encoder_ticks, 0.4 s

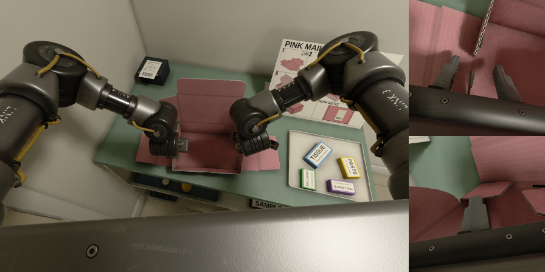R joints 78 14 -123 114 -76 -58 115, 480 -166 88, 57 -7 -82, -81 11 -57, 0. L joints 79 7 -125 106 -57 -46 0, 463 79 53, 42 -5 -90, -11 -99 0, 56. Torso joints 830. Base. Camera 116 -4 729, 49 -3 -87, -6 -100 0
2938,2209,649,3345,1187,1389,3351,0,2943,2123,622,3249,1403,1530,2048,56,830,0,0,2048

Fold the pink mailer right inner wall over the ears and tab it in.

2937,2212,650,3338,1199,1392,3333,0,2902,2135,620,3168,1487,1528,1923,44,829,0,0,2048
